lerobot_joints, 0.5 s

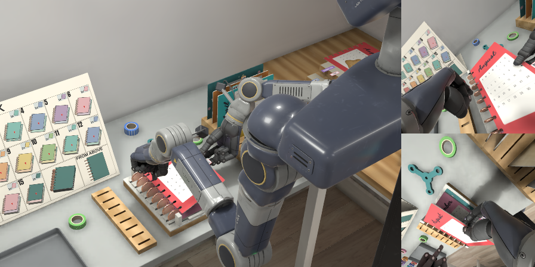R joints 22 51 -77 58 81 -62 116, 536 30 898, 0 94 -34, 0 -34 -94, 0, tips 15 40 124, 24 52 126, 6 52 125, -10 43 56, -22 41 51. L joints 0 15 -3 91 -1 -68 3, 537 177 907, 0 0 -100, -100 1 0, 0, tips 21 -44 80, 17 -48 125, 6 -44 75, -10 -40 66, -22 -38 60. Torso joints 692. Base. Camera -526 851 2049, 62 -48 -62, -59 -81 3
{"right_j1.pos": 21.6, "right_j2.pos": 51.1, "right_j3.pos": -77.5, "right_j4.pos": 58.3, "right_j5.pos": 80.6, "right_j6.pos": -61.6, "right_j7.pos": 115.5, "right_grip.pos": 0, "right_thumb_x.pos": 14.9, "right_thumb_y.pos": 40.4, "right_thumb_z.pos": 123.9, "right_index_x.pos": 23.5, "right_index_y.pos": 52.2, "right_index_z.pos": 125.6, "right_middle_x.pos": 5.8, "right_middle_y.pos": 52.2, "right_middle_z.pos": 124.8, "right_ring_x.pos": -10.2, "right_ring_y.pos": 42.7, "right_ring_z.pos": 56.1, "right_little_x.pos": -21.9, "right_little_y.pos": 41.5, "right_little_z.pos": 50.8, "left_j1.pos": -0.4, "left_j2.pos": 14.7, "left_j3.pos": -3.0, "left_j4.pos": 90.6, "left_j5.pos": -1.0, "left_j6.pos": -68.2, "left_j7.pos": 2.9, "left_grip.pos": 0, "left_thumb_x.pos": 20.9, "left_thumb_y.pos": -44.0, "left_thumb_z.pos": 80.2, "left_index_x.pos": 17.5, "left_index_y.pos": -48.1, "left_index_z.pos": 124.7, "left_middle_x.pos": 6.1, "left_middle_y.pos": -43.8, "left_middle_z.pos": 74.5, "left_ring_x.pos": -10.1, "left_ring_y.pos": -40.4, "left_ring_z.pos": 66.3, "left_little_x.pos": -22.2, "left_little_y.pos": -38.5, "left_little_z.pos": 59.9, "t1.pos": 691.5, "forward.pos": 0.0, "left.pos": 0.0, "turn_left.pos": 0.0}

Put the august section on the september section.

{"right_j1.pos": 21.2, "right_j2.pos": 51.0, "right_j3.pos": -77.2, "right_j4.pos": 57.4, "right_j5.pos": 80.7, "right_j6.pos": -61.4, "right_j7.pos": 114.9, "right_grip.pos": 0, "right_thumb_x.pos": 17.1, "right_thumb_y.pos": 59.2, "right_thumb_z.pos": 116.4, "right_index_x.pos": 21.4, "right_index_y.pos": 43.5, "right_index_z.pos": 122.0, "right_middle_x.pos": 5.2, "right_middle_y.pos": 43.3, "right_middle_z.pos": 120.0, "right_ring_x.pos": -10.6, "right_ring_y.pos": 42.2, "right_ring_z.pos": 55.7, "right_little_x.pos": -21.5, "right_little_y.pos": 41.5, "right_little_z.pos": 50.8, "left_j1.pos": -0.4, "left_j2.pos": 14.7, "left_j3.pos": -3.0, "left_j4.pos": 90.5, "left_j5.pos": -1.1, "left_j6.pos": -68.1, "left_j7.pos": 3.0, "left_grip.pos": 0, "left_thumb_x.pos": 20.9, "left_thumb_y.pos": -44.1, "left_thumb_z.pos": 79.9, "left_index_x.pos": 16.8, "left_index_y.pos": -48.8, "left_index_z.pos": 124.9, "left_middle_x.pos": 6.1, "left_middle_y.pos": -43.6, "left_middle_z.pos": 74.8, "left_ring_x.pos": -10.3, "left_ring_y.pos": -40.7, "left_ring_z.pos": 66.4, "left_little_x.pos": -21.8, "left_little_y.pos": -39.3, "left_little_z.pos": 59.7, "t1.pos": 691.5, "forward.pos": 0.1, "left.pos": 0.1, "turn_left.pos": 0.0}
